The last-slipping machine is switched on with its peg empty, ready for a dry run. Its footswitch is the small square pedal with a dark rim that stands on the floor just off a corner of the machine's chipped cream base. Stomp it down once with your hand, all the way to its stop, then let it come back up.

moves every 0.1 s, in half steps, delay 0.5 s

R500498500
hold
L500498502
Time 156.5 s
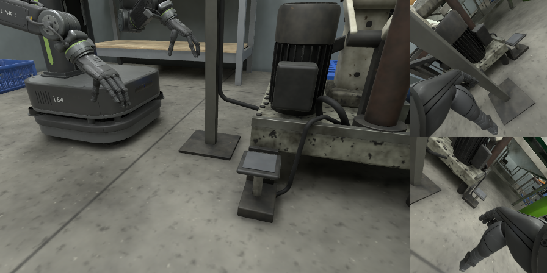C525 R433553415500600500595500468081t513490603i518589604m503590605r489590602l476588586e342486437 L476534493500600500405500532081t513510603i518411604m503410605r489410602l476412586e415509563

L500498502
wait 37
Rt506503501i500503499m500501500
Rt531522501i501508497m500508499r500503499
Rt549548489i503521488m500521494r499511496l498504498
Rt542569472i504526481m500528489r497523487l495508494
Rt509575461i504523481m500525486r496526483l492513488
Rt489553469i502512488m500518487l492512488
Rt482528484i501504496m501508493l495506494
Rt491508497i500494505m501501499r500503497l498503497
Rt498496506i498459516m500478513r500491507l499499501
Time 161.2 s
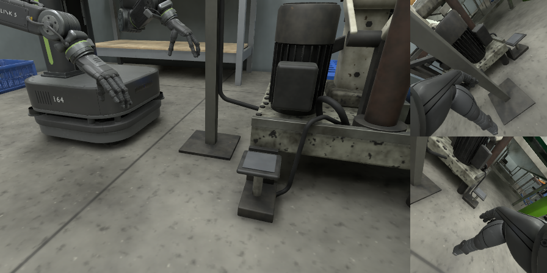C525 R433553415500600500595500468077t543509604i519598601m503599604r489594601l476588585e342486437 L476534493500600500405500532081t513510603i518411604m503410605r489410602l476412586e415509563

Rt496486513i496426498m500431512r503450518l502479511
Rt488478518i496429463m501413477r505417495l510443505
Rt480477515i497460456m501435454r506426459l513435476
Rt483484510r502462449l509456461
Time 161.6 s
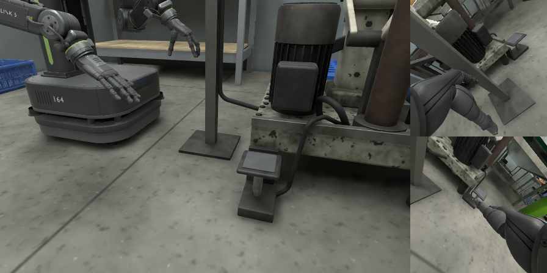C525 R433553415500600500595500468026t554583565i522617585m503626589r485619585l468599576e342486437 L476534493500600500405500532081t513510603i518411604m503410605r489410602l476412586e415509563

Rt490491503l506486468
Ri500500495m500500494l503500485
Rt499498501m500501495r500500497l501501494
R510494500t499498501 L501498504500502500500
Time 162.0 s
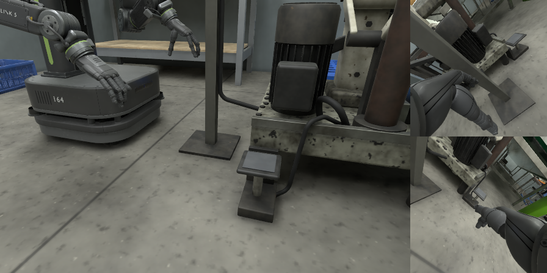C525 R433553415500600500595500468000t546572577i518544585m504558600r489570601l473574588e342486437 L476534493500600500405500532081t513510603i518411604m503410605r489410602l476412586e415509563

R527488495498502498500t499499500 L502498509500508500500e515502517
R553476490497504493500 L505498515500514500500e530504536
R574468484496504491500 L506500522500520500500e537504548
R592460479494504489500 L507500526500524500500
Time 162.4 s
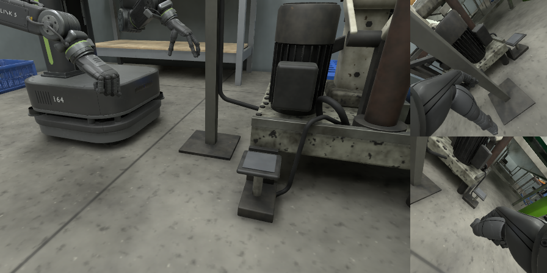C525 R433553415500600500595500468000t530557586i517535557m505533558r491532551l481530550e342486437 L476534493500600500405500532081t513510603i518411604m503410605r489410602l476412586e415509563

R602456477494506489500 L509500528498526500500
R608454479496506489500 L509498528498526500500
R611452477496506489500 L509498528500526500500
R609452477494506489500 L509498528500526500500
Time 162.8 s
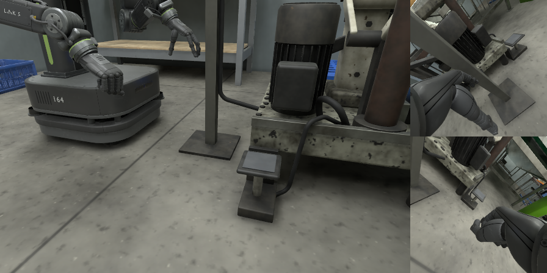C525 R437552414501600500594499467000t529555586i517535554m505534554r491531549l482531546e344488437 L476534494500600500407500536081t513510603i518411604m503410605r489410602l476412586e417509565

R609452477494506489500 L509500528500526500500e533494549
R609452477494506489500 L509500528500526500500e545490560
R611452477494506489500 L508498530500526500500e549486561
R609452477494506489500 L508498530500526502500
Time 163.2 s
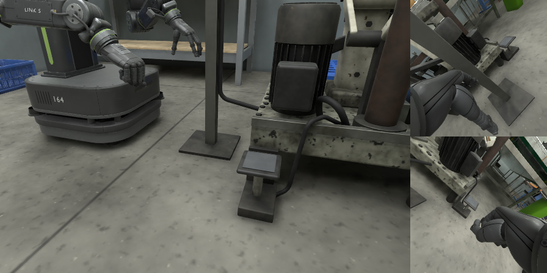C525 R454545410507600497593492464000t529555586i517535554m505534554r491531549l482531546e357493435 L478534498500600500413500549081t513510603i518411604m503410605r489410602l476412586e422510574

R609452477494506489500 L508500530500526502500
R609452477494506487500 L511498529500526500500
R611452477494506487500 L509500528500526500500
R611452477494506487500 L509500528500526500500
